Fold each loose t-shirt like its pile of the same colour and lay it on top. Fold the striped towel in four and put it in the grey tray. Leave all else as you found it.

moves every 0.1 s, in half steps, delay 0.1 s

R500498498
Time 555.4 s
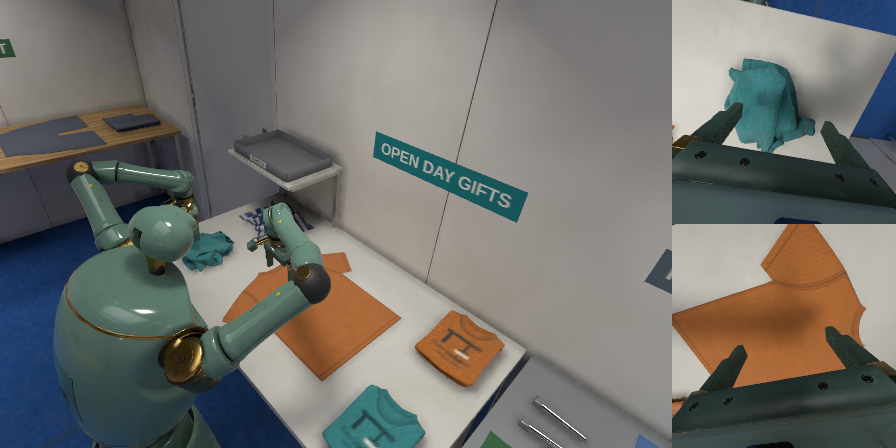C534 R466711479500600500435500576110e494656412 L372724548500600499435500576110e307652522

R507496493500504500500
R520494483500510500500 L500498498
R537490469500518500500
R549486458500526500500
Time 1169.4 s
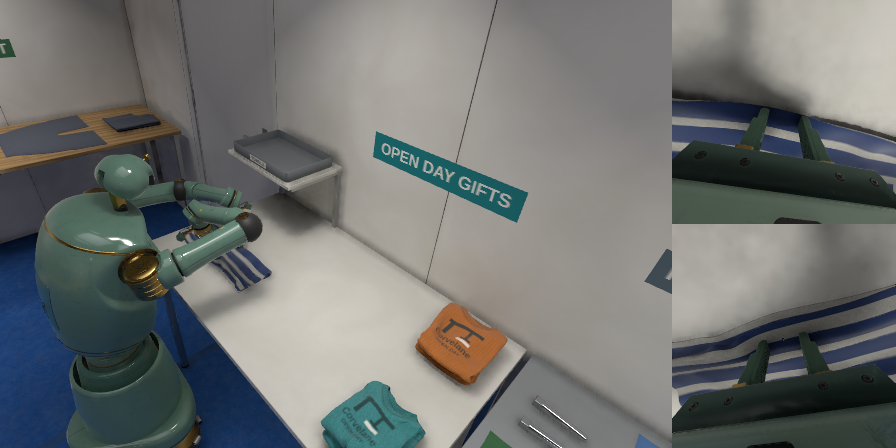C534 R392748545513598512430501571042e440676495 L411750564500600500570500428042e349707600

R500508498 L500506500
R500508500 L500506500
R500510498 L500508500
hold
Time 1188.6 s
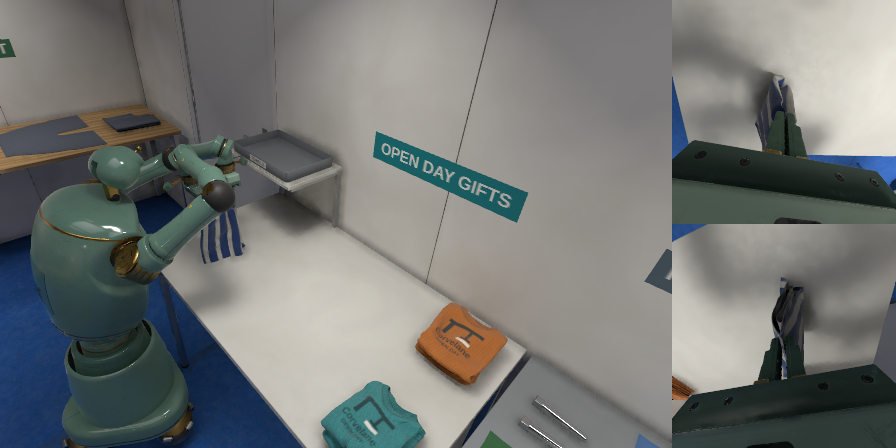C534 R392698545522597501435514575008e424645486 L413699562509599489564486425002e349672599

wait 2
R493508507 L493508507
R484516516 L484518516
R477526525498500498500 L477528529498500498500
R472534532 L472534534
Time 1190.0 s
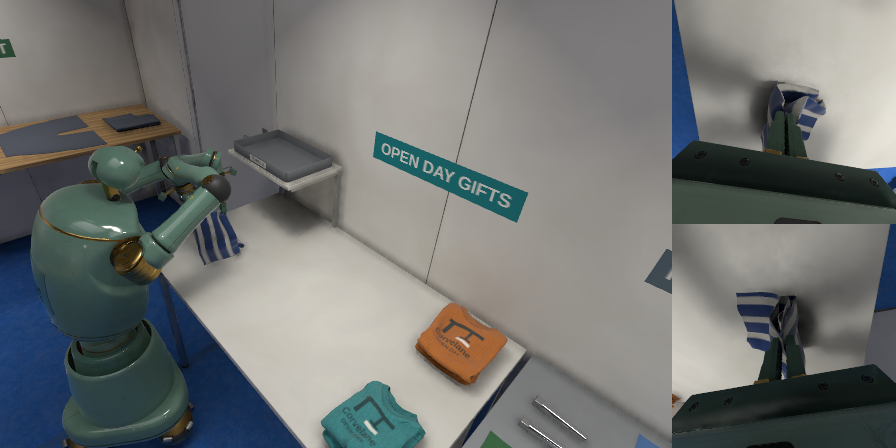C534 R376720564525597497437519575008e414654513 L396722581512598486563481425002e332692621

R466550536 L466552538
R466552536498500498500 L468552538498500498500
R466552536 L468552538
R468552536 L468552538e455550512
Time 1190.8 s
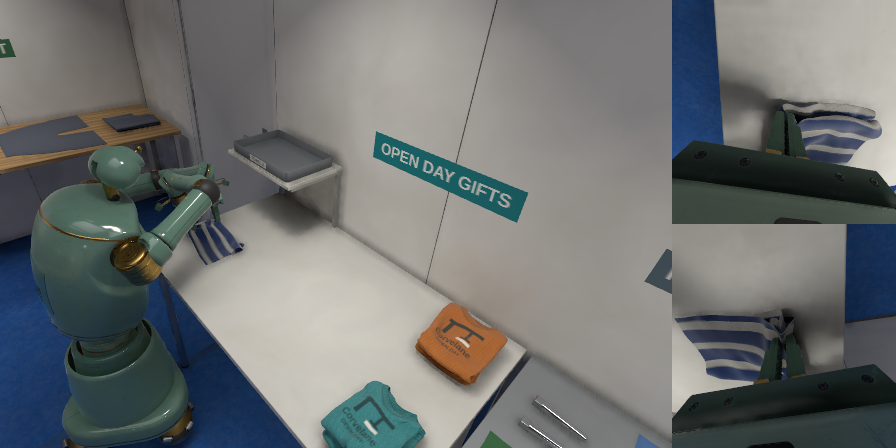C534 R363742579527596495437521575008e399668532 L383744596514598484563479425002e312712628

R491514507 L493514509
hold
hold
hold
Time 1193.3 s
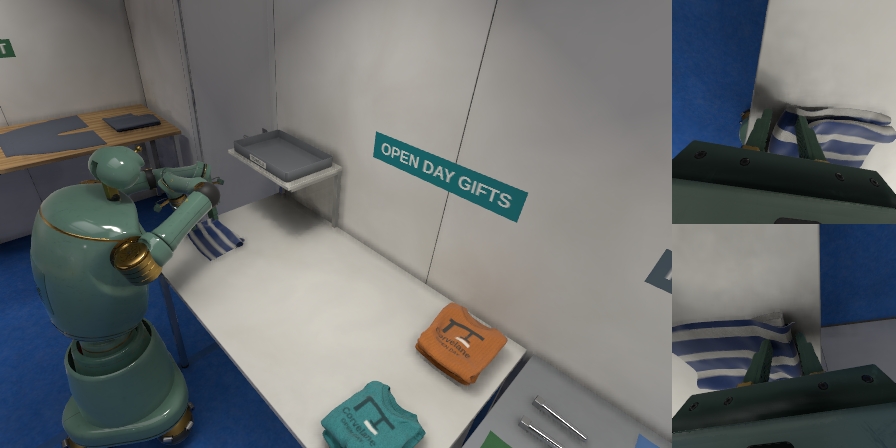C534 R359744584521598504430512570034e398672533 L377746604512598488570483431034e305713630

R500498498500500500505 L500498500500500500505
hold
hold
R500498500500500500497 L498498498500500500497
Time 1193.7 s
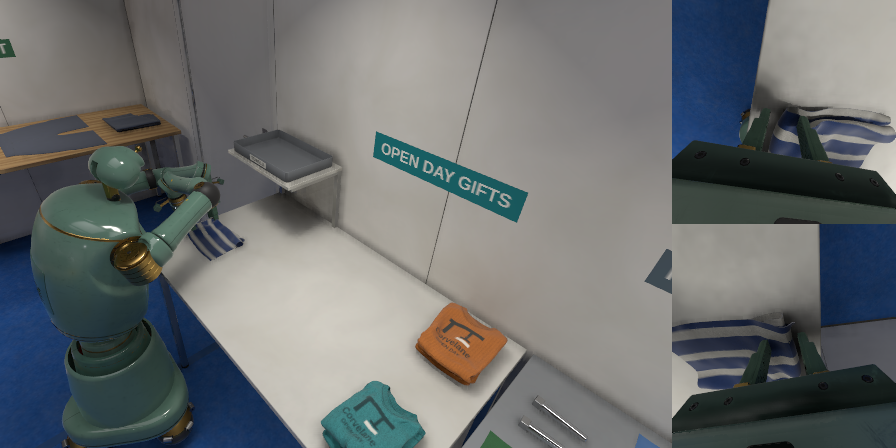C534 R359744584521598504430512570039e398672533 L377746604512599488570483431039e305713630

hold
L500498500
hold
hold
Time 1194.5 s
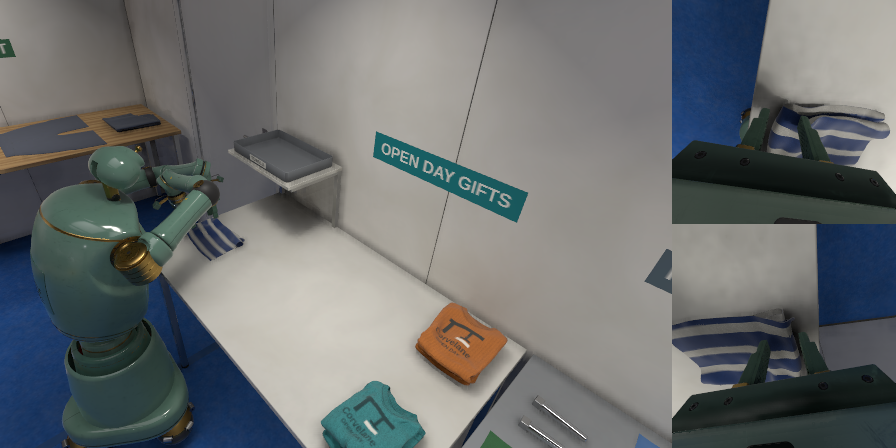C534 R359740584521598504430512570041e398670533 L377742604512598488570483431041e305710631

R503464494500506502500e511490491 L500462502502492502500
R508472485503512506500e523496487 L502470502503484506500
R517478472505514507500 L508476501503480508500
R525480461505514507504 L512478503503480508504
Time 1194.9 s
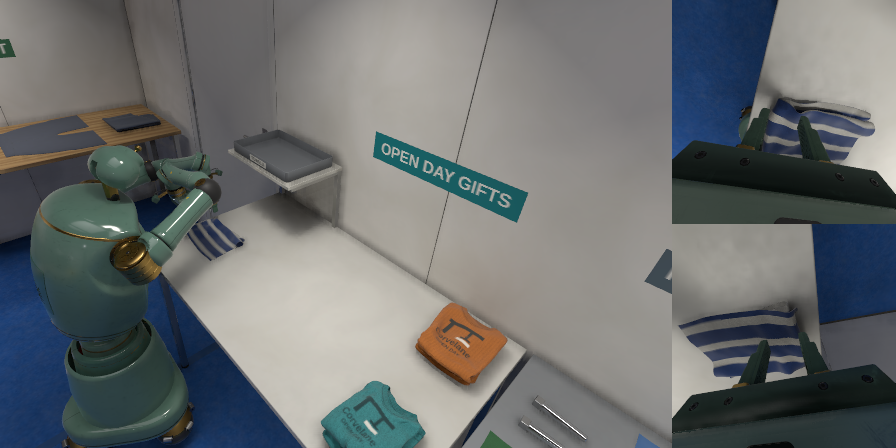C534 R360733582518598505433509574041e401667530 L378735605510599490576486436041e306703632

R530486452505512505500 L514484502503480508500
R534492449503512506505 L517490504503482508500
R533494454502510504500 L515492504503486506500
R526496465500508504500 L510496501502490504500
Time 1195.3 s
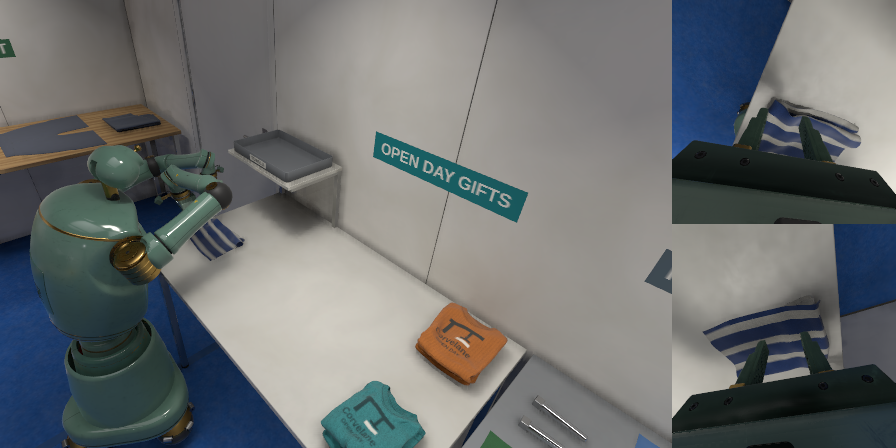C534 R367731572514599507440503580046e412665522 L381732605506600494585492447045e311697631

R512498480500504502500 L504498501
L500498500502498500504
R500500498 L500498500
L500498498500500500497
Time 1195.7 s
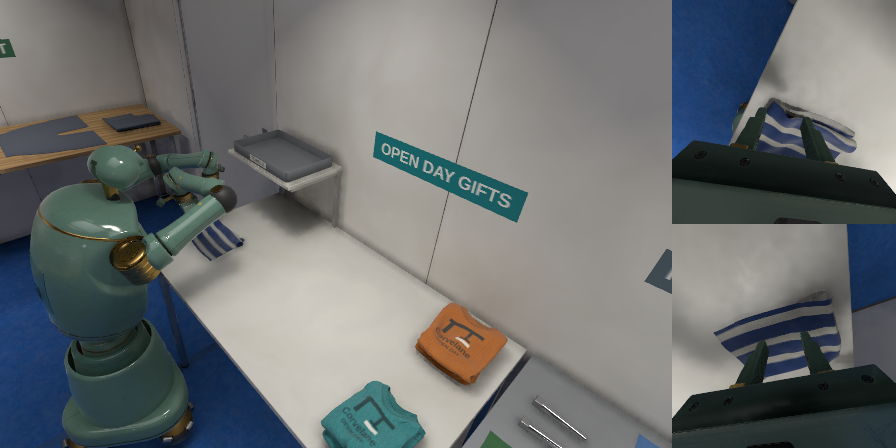C534 R369730568513599507442502582046e417666518 L382732606505600495587494450049e313695630

L500500498
hold
hold
hold
R508498497500506502500 L500498498500494500500
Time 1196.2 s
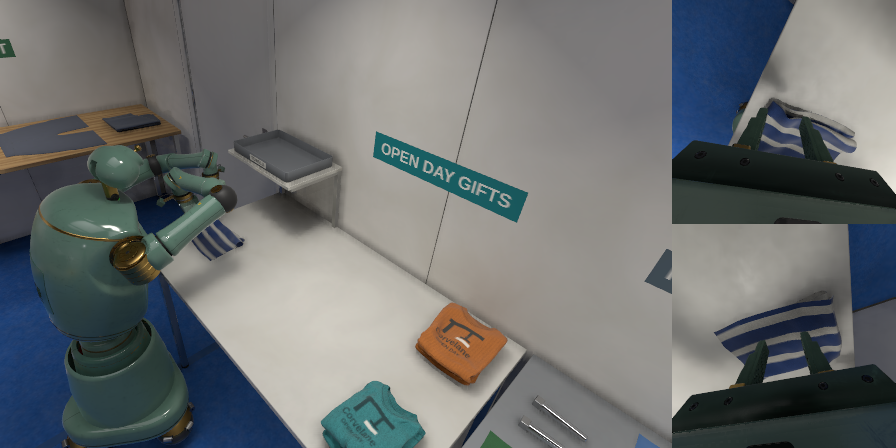C534 R369730568513599507442502582046e417666518 L382732606505600495587494450046e313695630

R517498494500512502505 L498498498500486502500
R529498492500520504500 L500498498498480502500
R535498492501526506500 L500498498498474502500
R541498491501530506500 L500500498499470504500
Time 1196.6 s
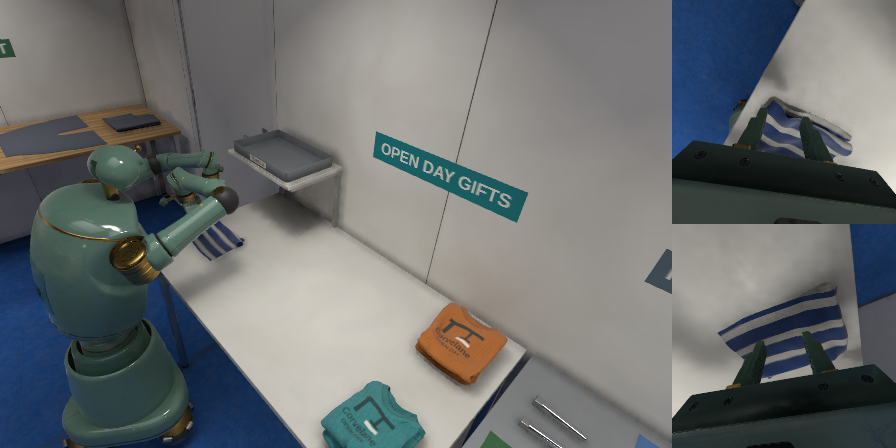C534 R373730567512599506449501586051e420666515 L382732606504600495591494458046e313694630

R543498489501530506500 L498500496499468504504e506492499
R541498491499532506500 L500500496499468504500
R541498493499532506500 L500500496499468504497
R540498495501532506500 L498500496499468504500
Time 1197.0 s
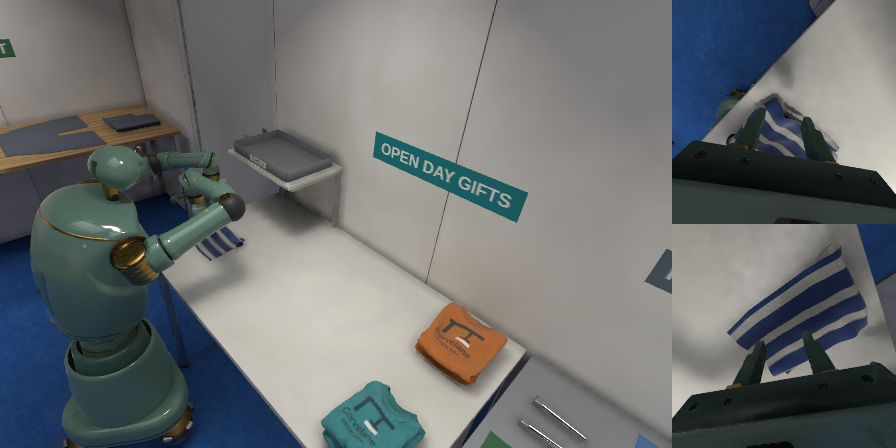C534 R382730566508600504470499595051e426668509 L382732605502600495598497481050e314692630

R538498495501532506504 L498500496499468504500
R536498500501532506500 L500502496499468506500
R535500504499532506500 L500502496499468506500
R533500504499532504500 L500502496500468504500
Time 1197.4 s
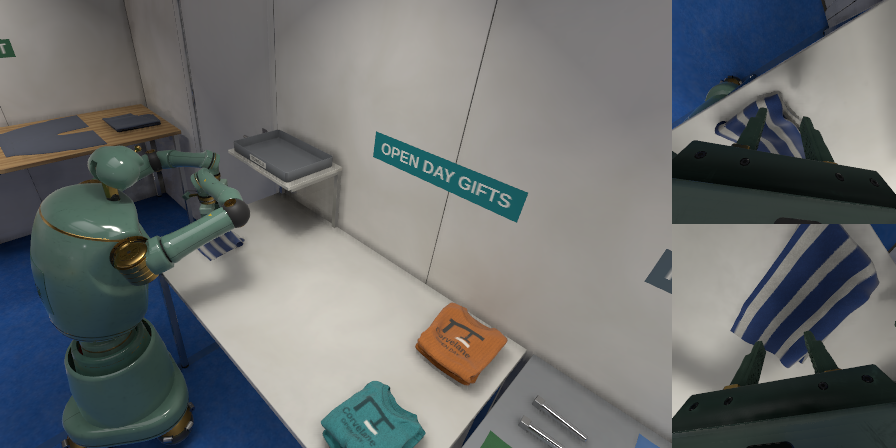C534 R390730565504600503494498600055e430670504 L382733605499600494600501505047e314689630

R531502504498532502500 L498502496500470504505
R531504504496532502500 L498502496500472504500
R531506504496532502503 L500506496500470504500
R531508504496532502500 L500508496501470506500
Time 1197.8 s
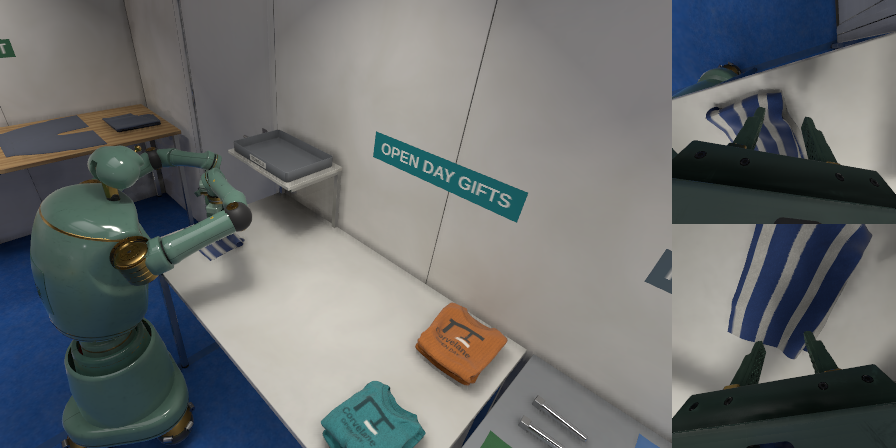C534 R397730566501600500518500598055e431672502 L382733604497600494596504527052e315687629

R531510506496532502497 L500508496501472506500
R529512508496534502500 L500508496499472504500
R527514509496534502500 L500512496499472504500
R527516509496532502500 L498512496500472504500
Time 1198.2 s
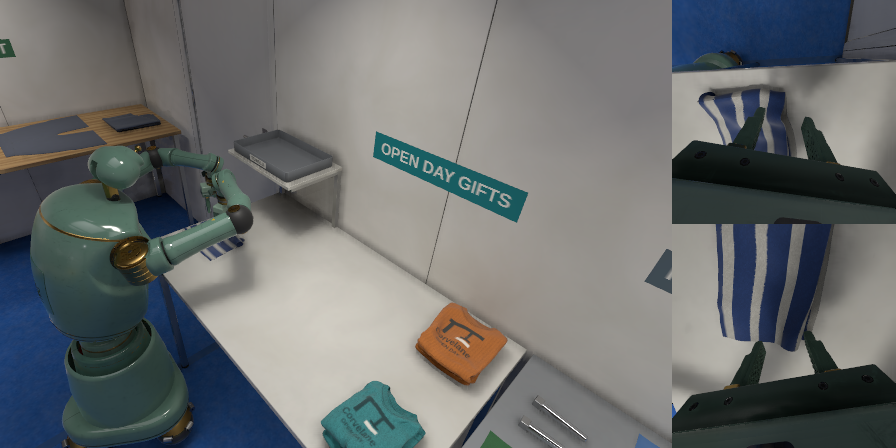C534 R404733568498600497542503591055e432675502 L382735603494600494587508548052e316685629

R527516509496532502500 L500512496501472506500
R524516511496530502500 L500512496500472504500
R520516512498528502505 L500512496500476504500
R515514510498522502500 L498510496500480504500
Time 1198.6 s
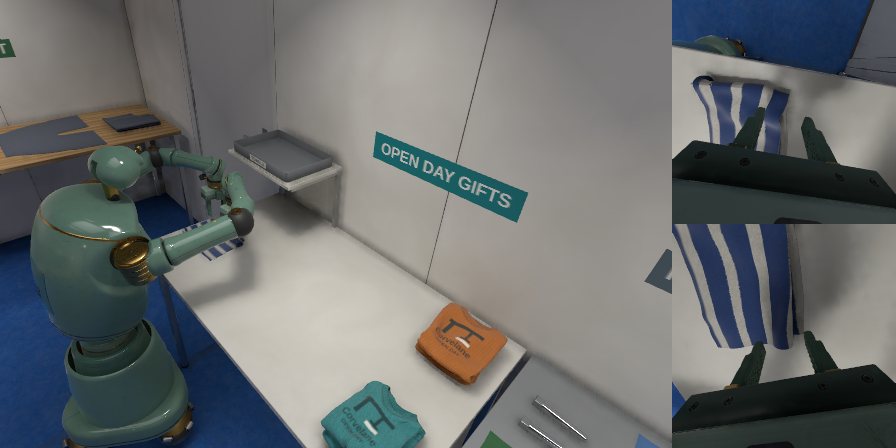C534 R410736570495600495562507578055e432678503 L382738603492599493575511565052e317684628

R511510507498516500500 L498506496500486502500
R504504503500508500497 L500502498500492500500
hold
R500498500500500500500
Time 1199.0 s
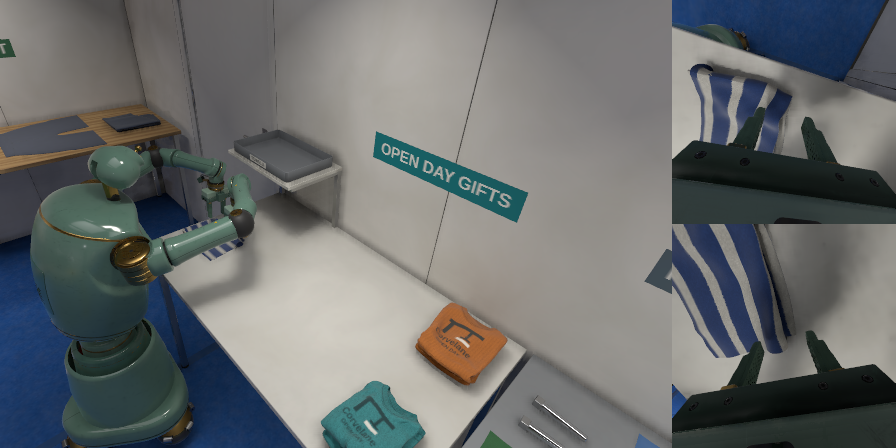C534 R412739572493600494571509570060e432680504 L382740603491599492567512573052e317684628

hold
hold
hold
R498502498 L498504498500500500503
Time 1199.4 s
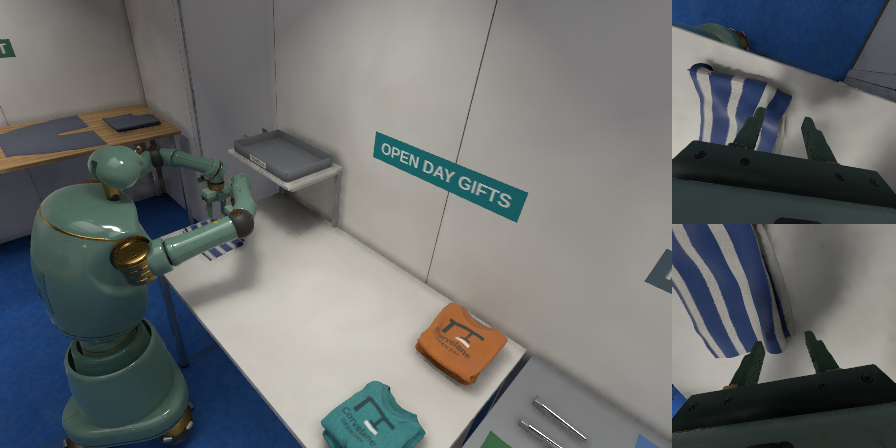C534 R413739572493600494571509570057e432680504 L382740603491599492567512573052e317684628

R496506500500500500503 L496508499500502500495
R496512500500502500500 L496512499
R494516501500502500496 L496516499500502500490
R494518501 L494520499
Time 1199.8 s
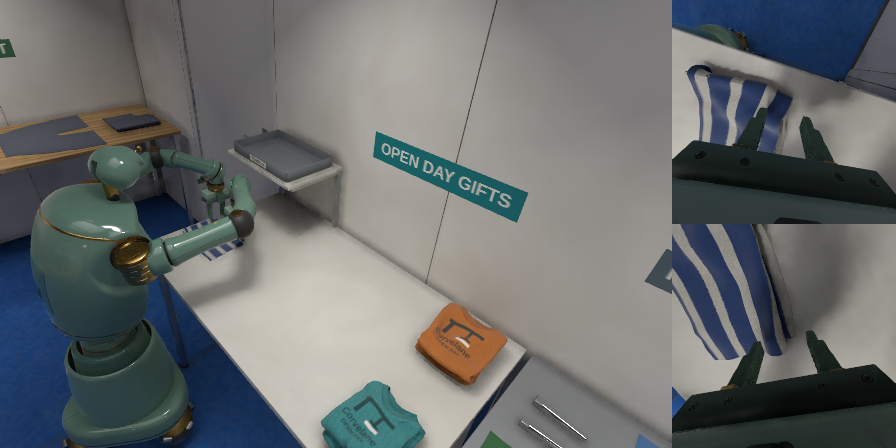C534 R412740573493600494572509569060e432681505 L381742602491599492568512573047e317685628

R494518503 L494520499500500500497
R494518503502502498500 L496518499500500500500
R494518501 L496518499500502500500
R496514500 L496516499
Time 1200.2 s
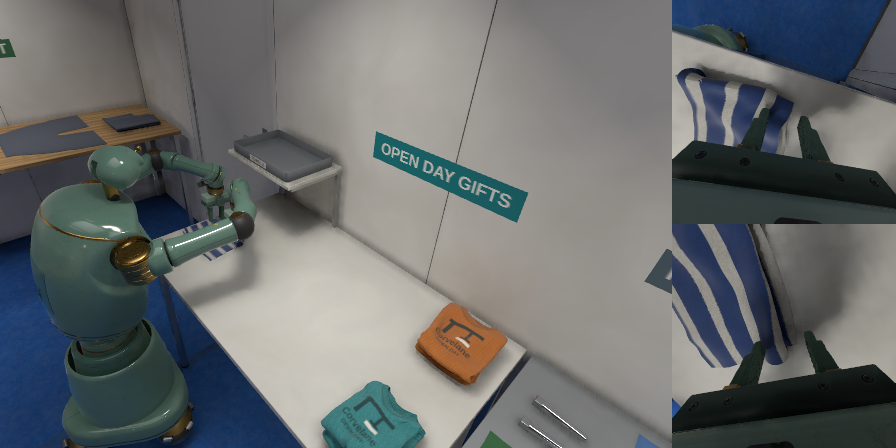C534 R411744573493600494572509569056e432683506 L380746602491599492568512572040e317688629

R496508500500500500503 L496510500
R498504500500500500503
R498500500500500500497 L498500498500500500503
hold
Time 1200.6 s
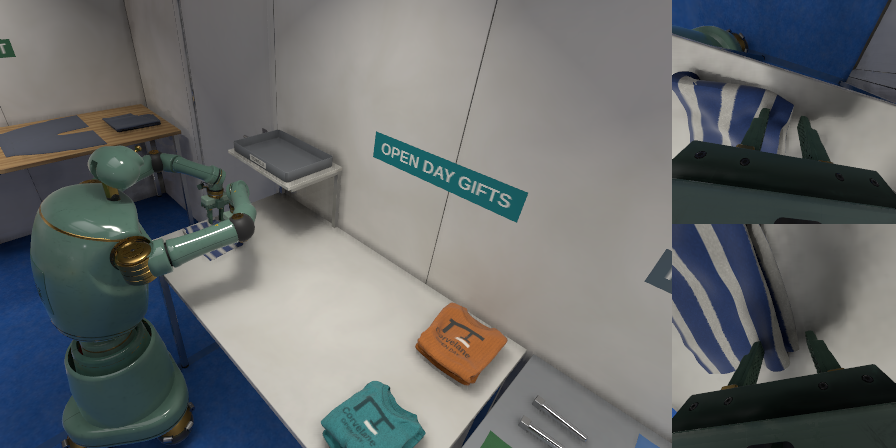C534 R410747573494600495572508568059e432685506 L380749602491599492569512572040e316690629

L500500498500500500495
hold
hold
L498498500
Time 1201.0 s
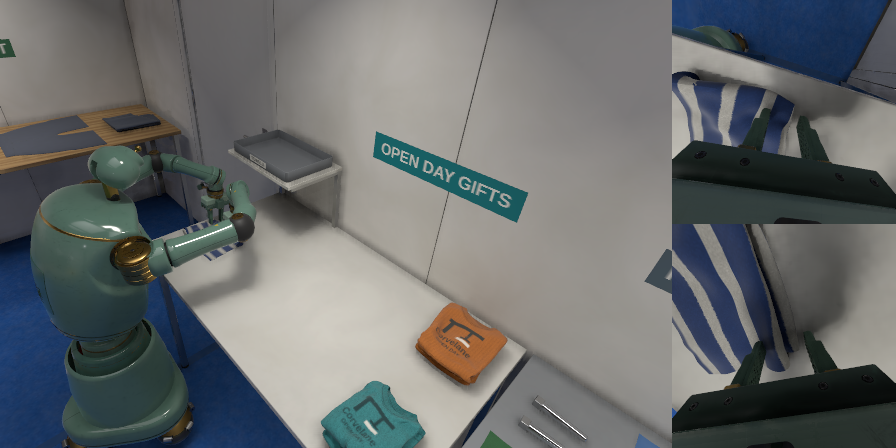C534 R410747573494600494572508568054e432685506 L380749602491599492569512572038e316690629

hold
hold
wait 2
R500502498 L500502498
R500504498 L500504498
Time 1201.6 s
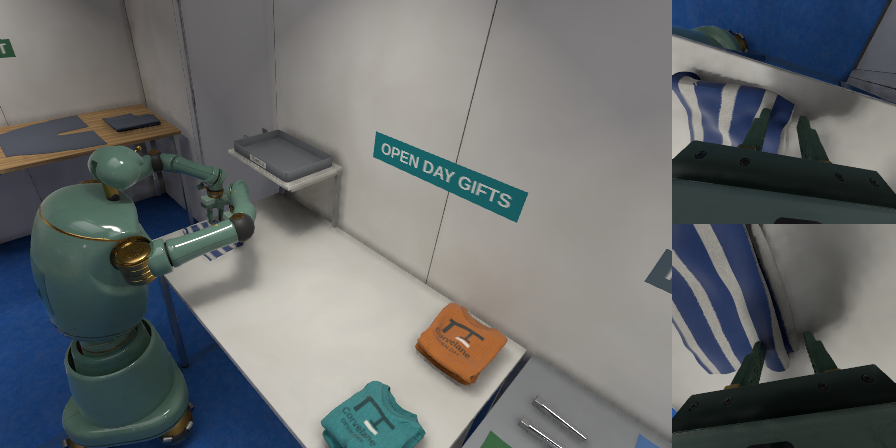C534 R410747573494600495572508568054e432685506 L380749602491599492569512572038e316690629

R500506498 L500506500
R498504500 L500506500
R498504500 L498506500
R500504500 L498504498
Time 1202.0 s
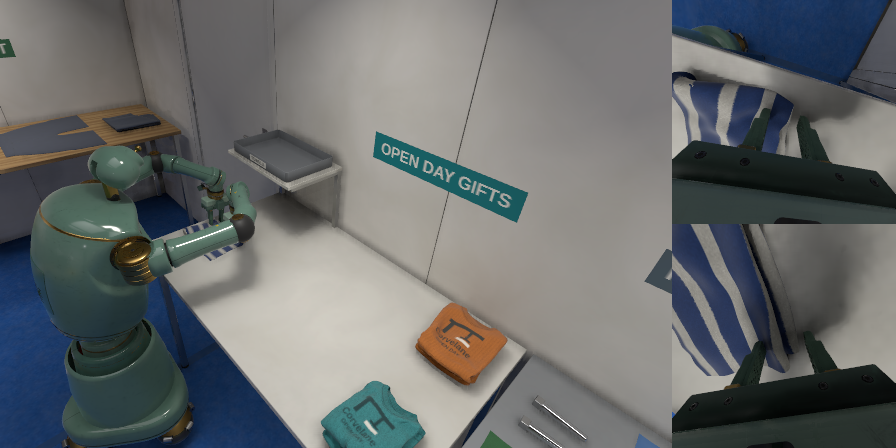C534 R410748573494600495572508568054e432685506 L380750602491599492569512572038e316691629

R500506498 L500504498
R498506498 L500506498
R498506498
R500506500
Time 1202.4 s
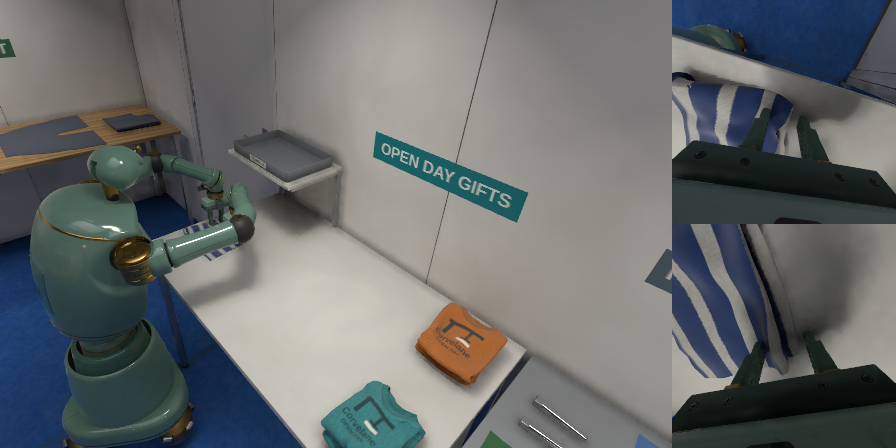C534 R410749573494600495572508568054e432686506 L380751602491599493569512572038e316691629

hold
hold
R500506498500500502493 L500506498500500502495
R498504496 L498506496
R493504495498500500491 L495504495498500502494
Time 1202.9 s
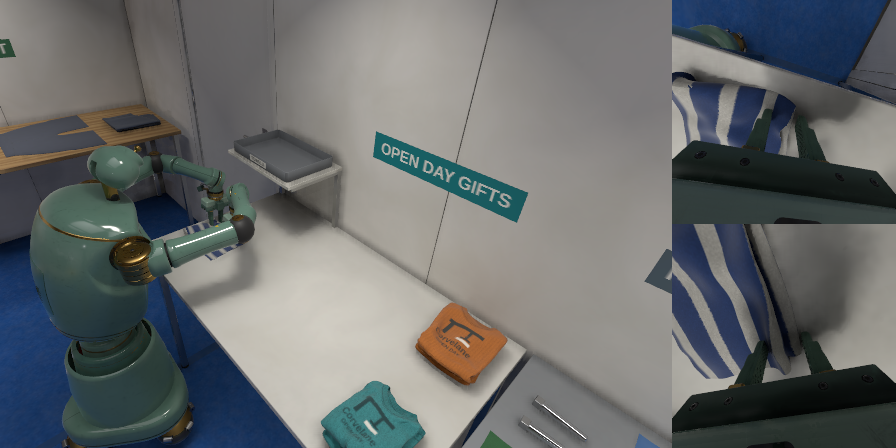C534 R410749573494600495573508568047e432686506 L380751602491599493568511572034e316691629

R493504493 L495504495
R493504493500500500492 L495504495498502500494
R493504491 L493504493
R493504493500500500492 L495504495500500500494
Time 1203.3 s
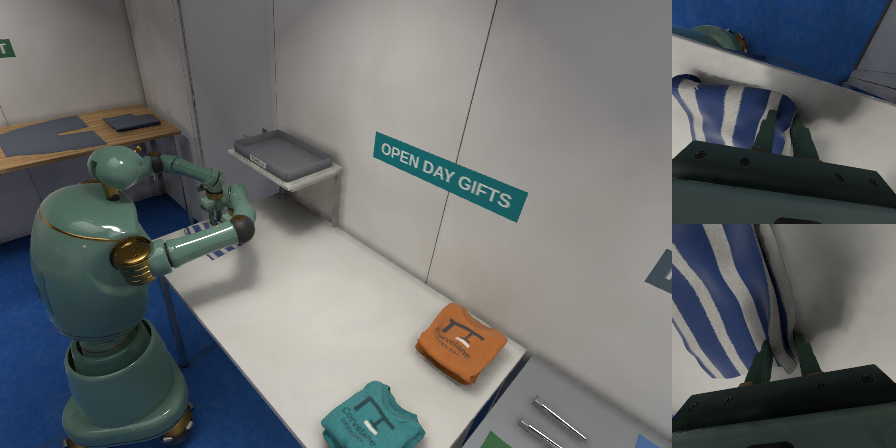C534 R409749572494600495573508568031e432686506 L379751601491599492569512572022e316691629

R493504495 L496504497
R495504495500500500492 L496504499500500500494
R495504493 L496504497
R495504493500500502491 L496504497500500502495
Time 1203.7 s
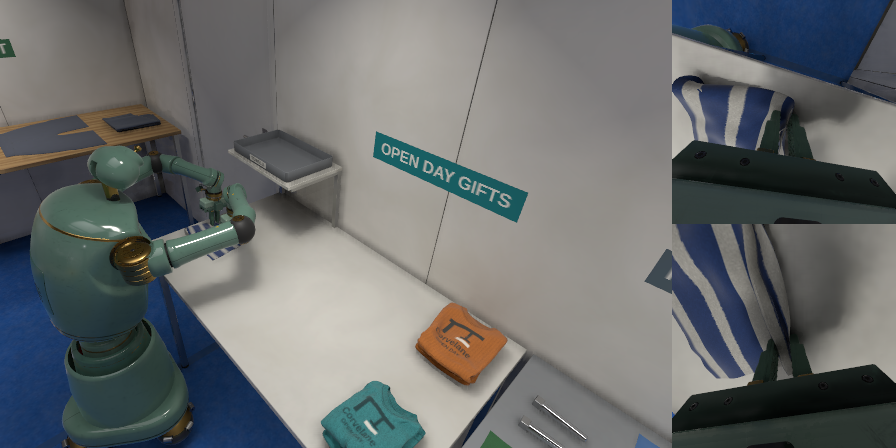C534 R408749571494600495573508568017e433686505 L378751601491599492569512572012e316691629

R493504493 L495504495
R493504493500500500493 L493506495
R493504493500500500493
R495504495500500500493 L496504497
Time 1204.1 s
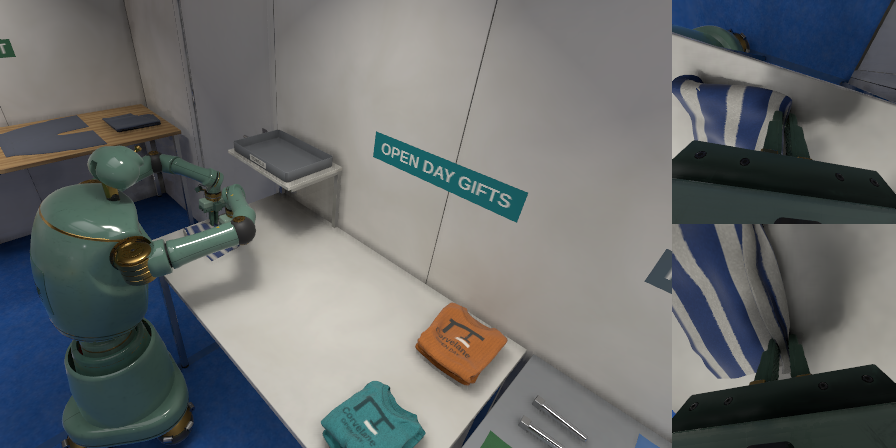C534 R407749570494600495572508568014e433686504 L378751600491599492569512572007e315691629

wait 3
L498506500
hold
hold
R498500498 L496500499502500500500
R498494496502500498500 L496494499502500498500
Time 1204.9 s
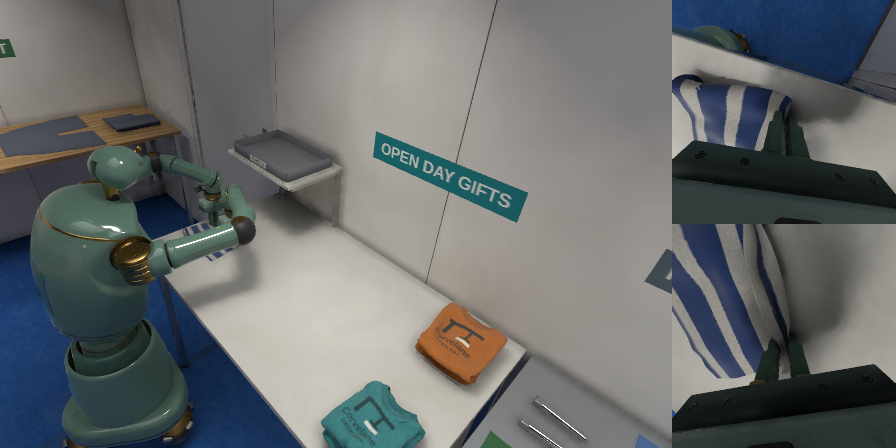C534 R407749570494600495572508568014e433686504 L377751600491599492569512572007e315691629

R496484497503500496500 L496486497503500496500
R496476497503500494494 L496476497505500493495
R495472495505502493494 L496472497507500493500
R495472495505502493495 L496472497505500493500
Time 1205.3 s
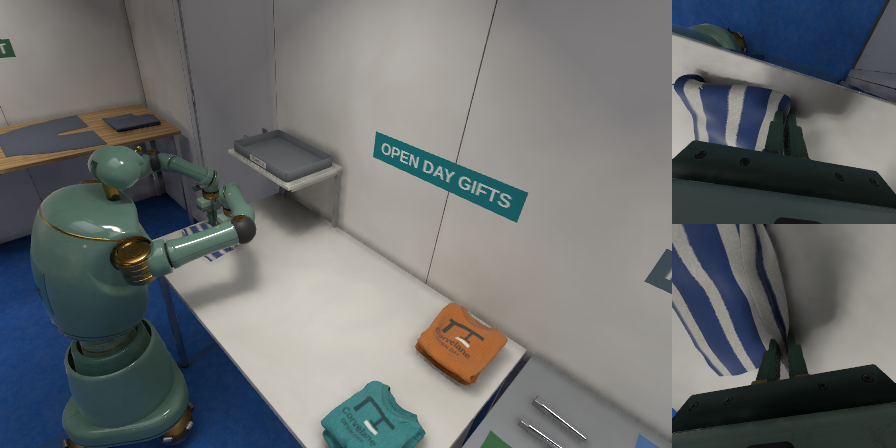C534 R406746569496600497573505569011e434684503 L377748599494600495569508572003e314689630

R498472496505500493495 L495472495505500495500
R496472499505500493495 L495472495505500495500
R496478497503500496500 L498478496503502496500
R498486498502500498500 L498484498503500496500
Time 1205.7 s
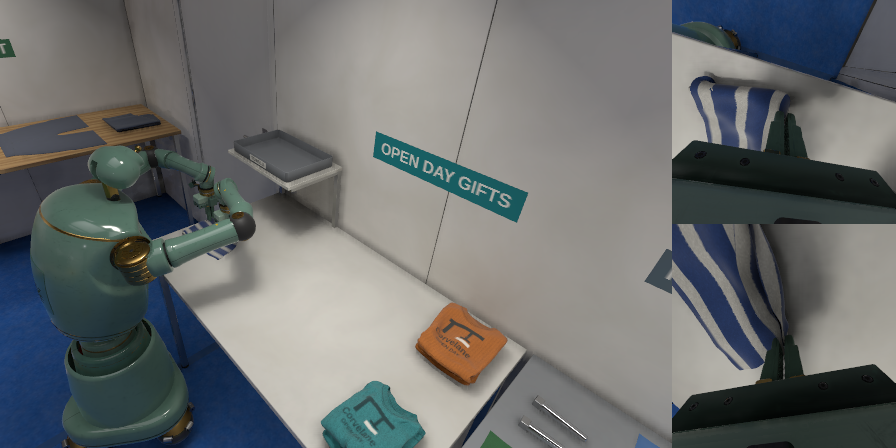C534 R405740568501600501573498568005e434680501 L376742598498600499569502572003e312685630

R498492498 L498492498502500498500
hold
hold
R500500500 L500500500
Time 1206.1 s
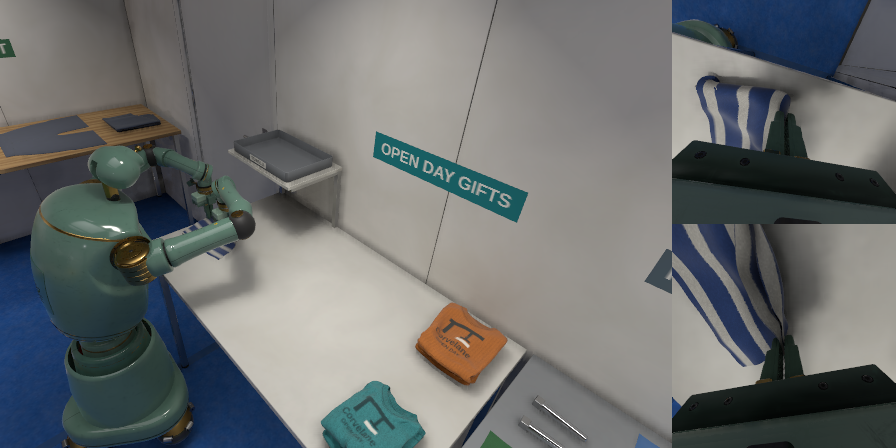C534 R405738568502600502573497568005e434679501 L376740598500600500569500572003e311684630

hold
hold
R500496498 L498496498
R498488498502500498500e496486499 L498486498e498486496
R498474498e489468495 L498474498e495472493
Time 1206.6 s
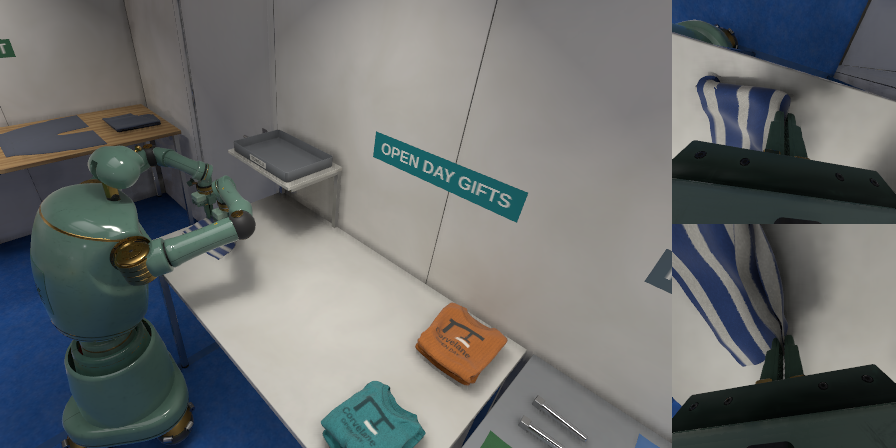C534 R405738568502600502573497568005e434679501 L376740598500600500569500572003e311684630

R498462498e485456494 L498462498e495460489
R498454498e483450494 L498456498502500498500e492454487
R500448498e483446492 L500448498e492448485
R500452498e483450492 L500452498e494450485
